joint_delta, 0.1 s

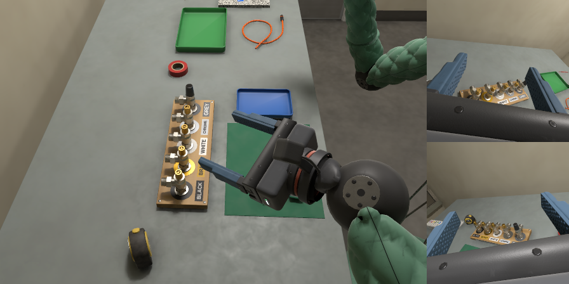R joints 0 36 57 141 -96 74 2, 480 -537 375, 94 34 -7, 33 -93 -14, 110. L joints 76 44 -69 131 -149 47 70, 703 -32 344, 68 -70 -21, -66 -71 23, 80. Torso joints 651. Camera 757 301 753, -7 -63 -77, -99 14 -2

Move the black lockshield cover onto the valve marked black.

R500499500501500500499500 L504438472480483542490494 T501
